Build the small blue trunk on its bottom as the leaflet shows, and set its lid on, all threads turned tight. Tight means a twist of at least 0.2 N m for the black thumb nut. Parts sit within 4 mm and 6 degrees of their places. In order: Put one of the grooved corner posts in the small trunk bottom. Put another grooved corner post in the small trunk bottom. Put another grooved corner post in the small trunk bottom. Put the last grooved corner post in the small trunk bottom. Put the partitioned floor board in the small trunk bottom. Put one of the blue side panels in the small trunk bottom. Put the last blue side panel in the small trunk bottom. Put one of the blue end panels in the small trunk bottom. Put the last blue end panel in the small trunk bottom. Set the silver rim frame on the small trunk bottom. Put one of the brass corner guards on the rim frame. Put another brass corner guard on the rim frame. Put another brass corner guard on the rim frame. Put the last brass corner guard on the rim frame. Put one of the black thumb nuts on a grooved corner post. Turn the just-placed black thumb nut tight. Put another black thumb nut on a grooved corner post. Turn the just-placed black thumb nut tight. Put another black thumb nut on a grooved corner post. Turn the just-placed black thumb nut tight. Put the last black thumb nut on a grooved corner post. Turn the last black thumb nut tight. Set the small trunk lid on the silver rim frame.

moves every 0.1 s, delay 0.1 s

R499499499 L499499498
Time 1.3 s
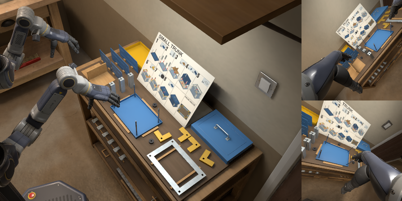C550 R452746452500600500596500529096t515488623i521606624m504606625r487607622l472604602e378748416 L402729515500600500404500471096t515512623i521394624m504394625r487393622l472396602e335741518

R499496499 L499496498
R499489498e500490500 L499489499e500491500
R499482498e500482500 L500482499e500483499
R499478499e500478500 L500477498e500479500
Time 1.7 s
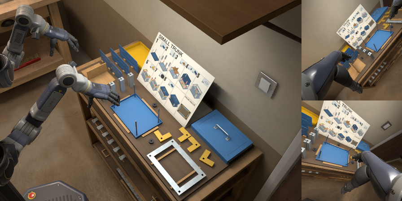C550 R452742452500600500596500529096t515488623i521606624m504606625r487607622l472604602e378744416 L402724515500600500404500471096t515512623i521394624m504394625r487393622l472396602e335736519

R499478499e501479500 L499477498e500479500
R500481498e500481499 L499482498e499483498
R500490498e499489499 L499490499e499491498
R499497499
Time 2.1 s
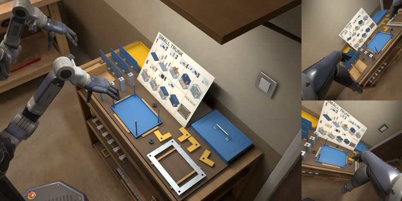C550 R452734452500600500596500529096t515488623i521606624m504606625r487607622l472604602e378736416 L402717515500600500404500471096t515512623i521394624m504394625r487393622l472396602e335729518

hold
hold
hold
hold
hold
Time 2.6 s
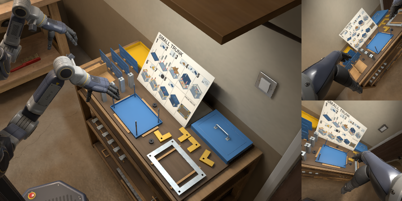C550 R452734452500600500596500529096t515488623i521606624m504606625r487607622l472604602e378736416 L402717515500600500404500471096t515512623i521394624m504394625r487393622l472396602e335729519

L499501499500499499500
L499505502500498499500
L500508504500497499500
L500511506499496498500e500517490
L499515508499495497500e500522486
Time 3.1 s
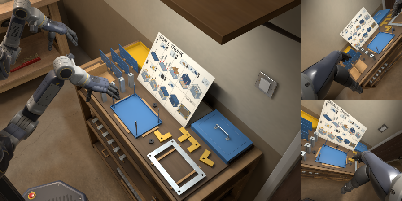C550 R452734452500600500596500529096t515488623i521606624m504606625r487607622l472604602e378736416 L402720517502600499405501467096t515512623i521394624m504394625r487393622l472396602e334733516

L498519509499494497500e498524483
L498521509500492497500e498526479
L497524509500492497500e499528475
L496527509499491497500e500529472
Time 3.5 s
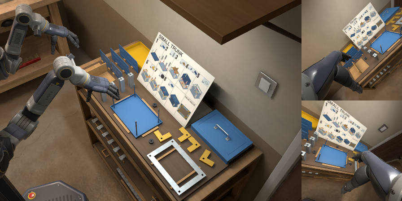C550 R452734452500600500596500529096t515488623i521606624m504606625r487607622l472604602e378736416 L402727521506600498409504459096t515512623i521394624m504394625r487393622l472396602e333742509

L496529508500490498500e502530469
L495530507500490498500e504529465
L494530505500490498500e505527461
L493531503500490499500e507525459
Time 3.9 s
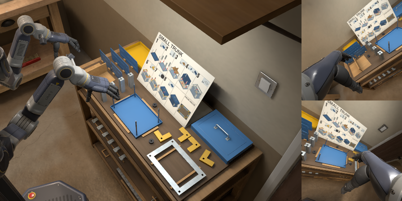C550 R452734452500600500596500529096t515488623i521606624m504606625r487607622l472604602e378736416 L400742525510599498417507445096t515512623i521394624m504394625r487393622l472396602e335758491

L492531500500490500500e510523457
L492530497501490501500e512520456
L492528495501490502500e514516456
L492526494500491502500e515513457
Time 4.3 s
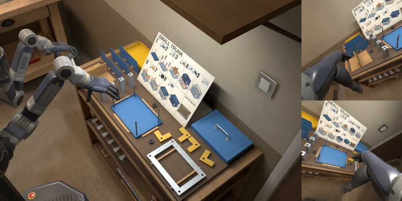C550 R452734452500600500596500529096t515488623i521606624m504606625r487607622l472604602e378736416 L397756526510599500427507432096t515512623i521394624m504394625r487393622l472396602e340767471

L493524492500492502500
L493521490500492503500
L493518489500492503500
L494516489500494503500
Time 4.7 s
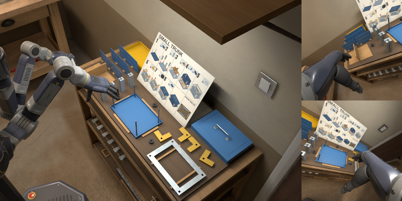C550 R452734452500600500596500529096t515488623i521606624m504606625r487607622l472604602e378736416 L394767523507600500436504423096t515512623i521394624m504394625r487393622l472396602e348770453

L495513489500495503500
L495511489500495503500
L495509490500496503500
L497506492500497502500
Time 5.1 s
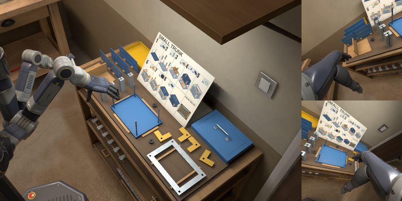C550 R452734452500600500596500529096t515488623i521606624m504606625r487607622l472604602e378736416 L392773518502600500443502418096t515512623i521394624m504394625r487393622l472396602e355769440

L497504493500497502500e510497486
L497503494e509497490
Le505498495
L500500498499500500500
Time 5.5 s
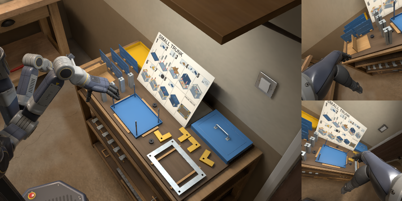C550 R452734452500600500596500529096t515488623i521606624m504606625r487607622l472604602e378736416 L391775516500600500445500416096t515512623i521394624m504394625r487393622l472396602e358768435

hold
L499500499500500500500
hold
hold
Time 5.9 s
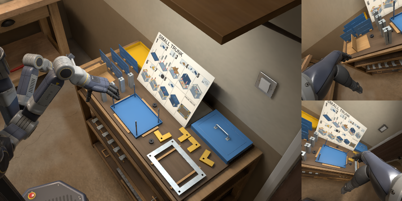C550 R452734452500600500596500529096t515488623i521606624m504606625r487607622l472604602e378736416 L391775516500600499445499416096t515512623i521394624m504394625r487393622l472396602e358768435

R500499498
R502498498500498499500
R504496497501496498500
R507493496501495497500e509504498
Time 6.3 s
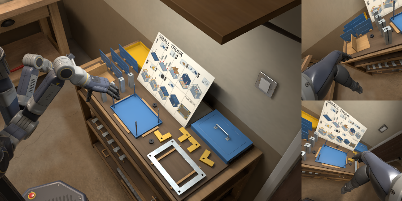C550 R453734452501600500595499531096t515488623i521606624m504606625r487607622l472604602e379736416 L391775516500600499445500416096t515512623i521394624m504394625r487393622l472396602e358768435

R510491495501493495500e514505497
R512489493501490494500e515506496
R514486492500488492500e517506495
R515483491500486489500e519506494
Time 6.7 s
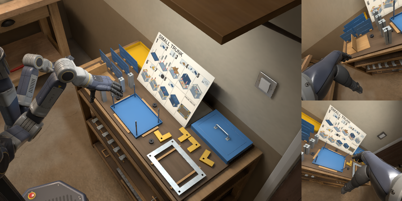C550 R458730450509600501590492543096t515488623i521606624m504606625r487607622l472604602e386738414 L391775516500600499445500416096t515512623i521394624m504394625r487393622l472396602e358768435

R516482490499484487500e522508492
R516480489498482485500e525509490
R515476488498481483500e526509488
R514474486496480479500e528510484
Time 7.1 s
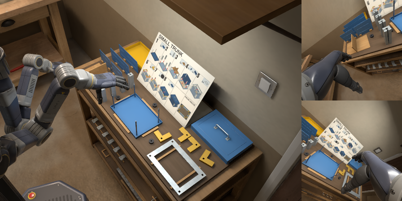C550 R466721446529596504572475565096t515488623i521606624m504606625r487607622l472604602e396742410 L391775516500600499445499416096t515512623i521394624m504394625r487393622l472396602e358768435

R513472485495479476500e530511481
R510472485495480476500e530510478
R506473485495482476500e530509476
R503476486495485479500e530508474
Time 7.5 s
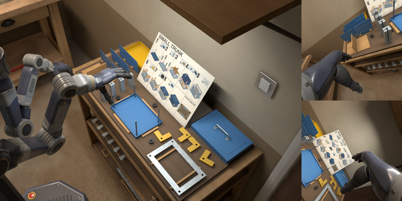C550 R472708440559580511537462585096t515488623i521606624m504606625r487607622l472604602e409746400 L391775516500600499445500416096t515512623i521394624m504394625r487393622l472396602e358768435

R502480487496489483500e530505472
R502485487498492488500e529504470
R503492487500495494500e528503469
R503498487e527501467
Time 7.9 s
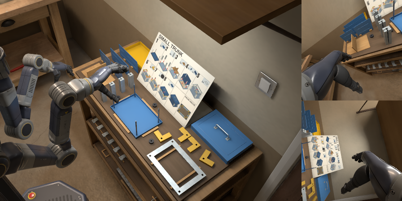C550 R474700435574565517514460591096t515488623i521606624m504606625r487607622l472604602e422748387 L391775516500600499445499416096t515512623i521394624m504394625r487393622l472396602e358768435

R503503487500499502500e525500464
R503508486500499504500e522499462 L499499499
R503513485500500506500e519500460
R502518484499501507500e515499459
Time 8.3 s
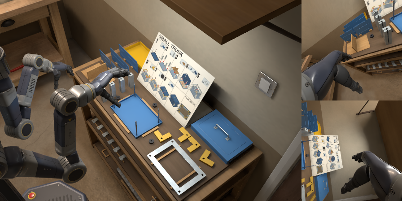C550 R476702430572567518514461591096t515488623i521606624m504606625r487607622l472604602e432748371 L391775516500600499445499416096t515512623i521394624m504394625r487393622l472396602e358768435

R501521483498501509500e511498459
R500525482497501511500e508498459
R498528480497502511500e504498459
R497529479497503512500e501498459
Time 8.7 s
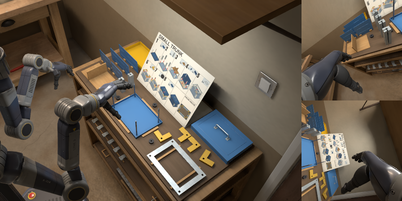C550 R476713422562577514521467592096t515488623i521606624m504606625r487607622l472604602e436748352 L391775516500600500445500416096t515512623i521394624m504394625r487393622l472396602e358768435

R495530478497503514500e498498461
R494531477497504515500e495498463
R492531477498505515500e493498465
R491529478498505514500e491498468
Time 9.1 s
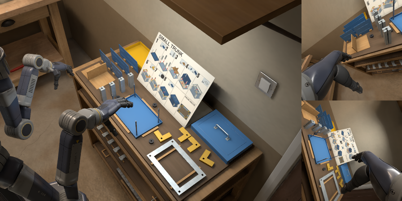C550 R474728412545589507532476592096t515488623i521606624m504606625r487607622l472604602e433747335 L391775516500600500445500416096t515512623i521394624m504394625r487393622l472396602e358768435

R489528479498505514500e490498471
R488526479498505514500e489497473
R488523480499505514500e489497476
R488521483499505513500e489498479
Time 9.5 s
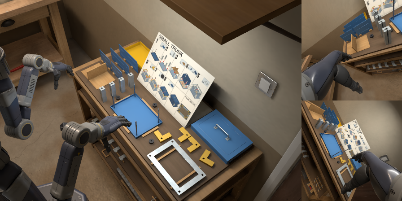C550 R468740402525597502543487589096t515488623i521606624m504606625r487607622l472604602e428747323 L391775516500600500445500416096t515512623i521394624m504394625r487393622l472396602e358768435

R488519485499504511500e489498482
R488516486499504510500e490498484
R489513488499504509500e491498487
R491510491500504507500e493498490
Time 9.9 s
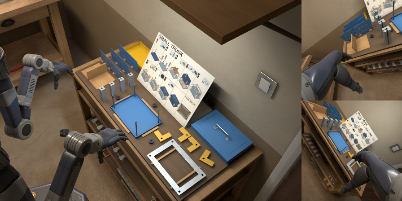C550 R463749396508600500551496586096t515488623i521606624m504606625r487607622l472604602e423746316 L391775516500600500445500416096t515512623i521394624m504394625r487393622l472396602e358768435

R492508493500503506500e494499492
R494505495500502504500e496499495
R497502497500501502500
R498501499500500501500
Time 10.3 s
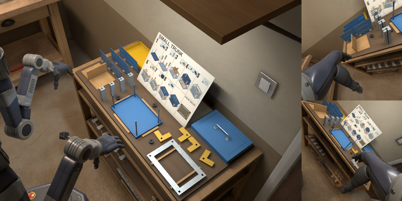C550 R460752393501600500555500584096t515488623i521606624m504606625r487607622l472604602e421746313 L391775516500600500445500416096t515512623i521394624m504394625r487393622l472396602e358768435

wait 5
R498499500
hold
hold
R499499500
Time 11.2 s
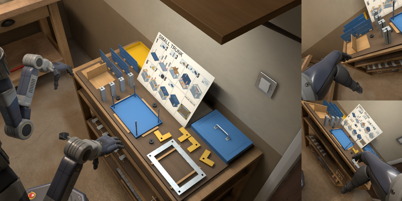C550 R459752393500600500554500584096t515488623i521606624m504606625r487607622l472604602e420746313 L391775516500600500445500416096t515512623i521394624m504394625r487393622l472396602e358768435

hold
L501500499
L503500498499501499500
L506500497499502498500e503499499
L508499496499503497500e506499498
L511499495498504497500e506500499
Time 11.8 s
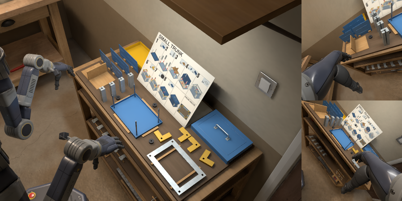C550 R459752393500600500554500584096t515488623i521606624m504606625r487607622l472604602e421746313 L393775515501600499444500417096t515512623i521394624m504394625r487393622l472396602e358768435

L513499494498504496500e505500501
L515498494498505495500e505499500
L518497493498506494500e506499500
L520496492498506494500e508499501
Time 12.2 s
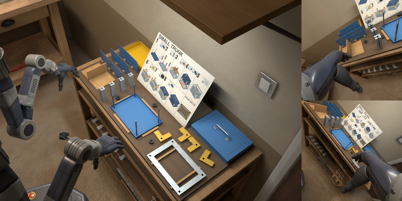C550 R459752393500600500554500584096t515488623i521606624m504606625r487607622l472604602e420746313 L400774512508600495438501422096t515512623i521394624m504394625r487393622l472396602e362767435

L522494492498507494500e509499502
L523492492498507493500e510498503
L524490491498508492500e511498503
L526487491499509491500e512499504
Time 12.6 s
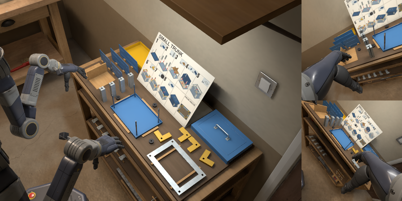C550 R459752393500600500554500584096t515488623i521606624m504606625r487607622l472604602e420746313 L411771508517598490430505429096t515512623i521394624m504394625r487393622l472396602e366767436

L527485492500509491500e513499506
L527483492500510491500e513498507
L526480492500510490500e513498509
L526478493501511490500e513498511
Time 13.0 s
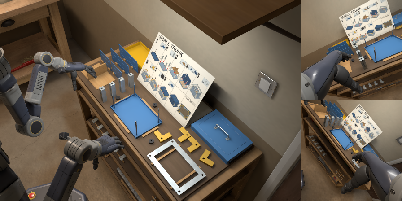C550 R459752393500600500554500584096t515488623i521606624m504606625r487607622l472604602e420746313 L424764504528595487421515440096t515512623i521394624m504394625r487393622l472396602e372766439

L525476494503511490500e513498513
L524474495504511491500e512498514
L522474494504512491500e511498517
L520473494505512491500e510499518
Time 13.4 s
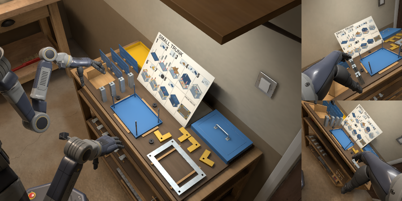C550 R459752393500600500554500584096t515488623i521606624m504606625r487607622l472604602e420746313 L436753501538591485415528456096t515512623i521394624m504394625r487393622l472396602e377765446

L518473495507512492500e509499520
L515474495507512493500e507498522
L512475495508512494500e505497524
L510477496509512495500e503497525
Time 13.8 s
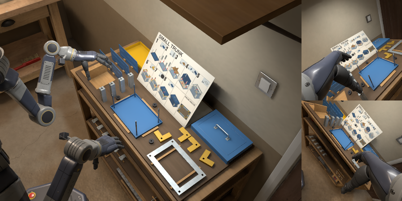C550 R459752393500600500554500584096t515488623i521606624m504606625r487607622l472604602e421746313 L444742499545588486412541476096t515512623i521394624m504394625r487393622l472396602e381764456

L508481496509512497500e501497526
L505484496509512498500e499497527
L503487496509512499500e496497527
L501491496509512500500e494496527
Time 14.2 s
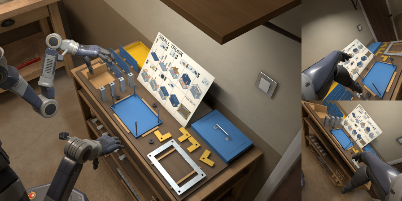C550 R459752393500600500554500584096t515488623i521606624m504606625r487607622l472604602e420746313 L448734497546588490411546499096t515512623i521394624m504394625r487393622l472396602e381763468

L499496497508511502500e492496526
L496499498508510504500e490496526
L494502498508510505500e488496525
L493506499507510505500e487496524
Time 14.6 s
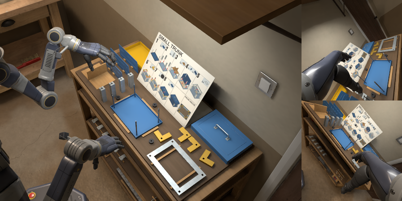C550 R459752393500600500554500584096t515488623i521606624m504606625r487607622l472604602e420746313 L447732496541591495411541520096t515512623i521394624m504394625r487393622l472396602e376761479

L491509500506509506500e485496522
L489511500506509507500e483495521
L488513501505508508500e483495519
L487515501504507508500e483496517
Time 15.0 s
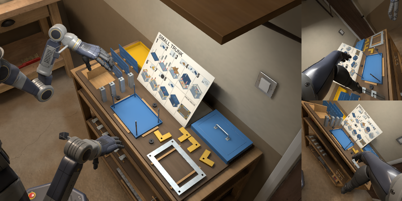C550 R459752393500600500554500584096t515488623i521606624m504606625r487607622l472604602e420746313 L443737496531595499412529536096t515512623i521394624m504394625r487393622l472396602e369759488

L486515501503507508500e482496516
L485516502502506508500e482495514
L485516502502505508500e482495512
L485515502501505508500e484495510
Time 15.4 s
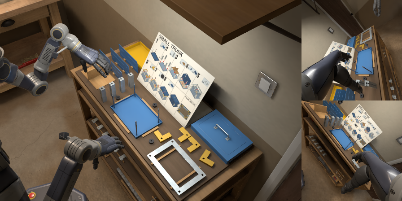C550 R459752393500600500554500584096t515488623i521606624m504606625r487607622l472604602e420746313 L436745497518598501413516546096t515512623i521394624m504394625r487393622l472396602e361757494

L485514501500504507500e485496509
L485513501500503507500e486497508
L486512501500503506500e487496506
L488510501500503505500e489496505
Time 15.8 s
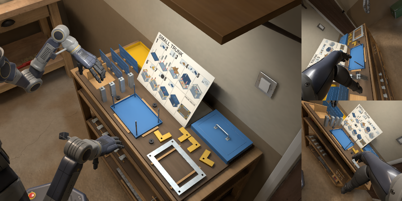C550 R459752393500600500554500584096t515488623i521606624m504606625r487607622l472604602e420746313 L430751498507600501414506551096t515512623i521394624m504394625r487393622l472396602e354756498

L490508500499502505500e491497504
L491507500499501504500e493498503
L493505500500501503500e494499502
L495503499e497499502
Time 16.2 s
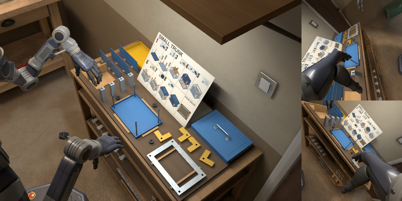C550 R459752393500600500554500584096t515488623i521606624m504606625r487607622l472604602e420746313 L425755498501600500416501554096t515512623i521394624m504394625r487393622l472396602e351755499

hold
hold
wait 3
L498499499
hold
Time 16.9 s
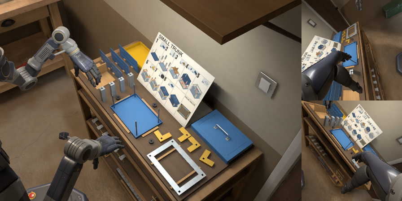C550 R459752393500600500554500584096t515488623i521606624m504606625r487607622l472604602e421746313 L425756498500600500416500554096t515512623i521394624m504394625r487393622l472396602e350755499

hold
hold
B502499502
B508494507
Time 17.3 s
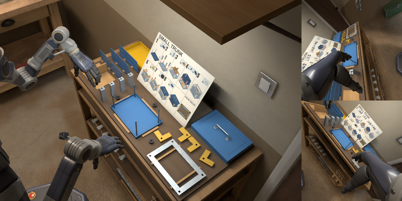C550 R460752393500600500554500584096t515488623i521606624m504606625r487607622l472604602e421746313 L424755498500600500416500554096t515512623i521394624m504394625r487393622l472396602e350755499

B517486515
B526478523
B534472530
B541468536
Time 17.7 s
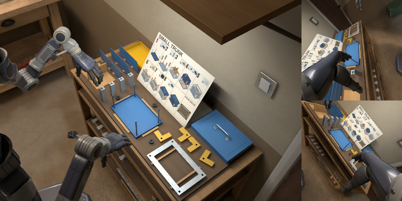C550 R472752395500600500549500587096t515488623i521606624m504606625r487607622l472604602e439746313 L430755498500600500412500548096t515512623i521394624m504394625r487393622l472396602e356755494

B546464540
B549462543
B550462544
B548463542
